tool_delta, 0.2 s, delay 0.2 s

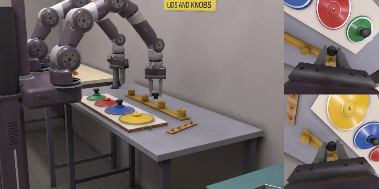R 60 399 1665, 1 100 0, -100 1 9, 31. L -122 401 1950, 1 100 0, -78 0 63, 31. Base. Camera 512, 0 24 97, 100 1 0

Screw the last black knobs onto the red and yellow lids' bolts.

R568556504499500465490 L582489503500500467490 B500500500
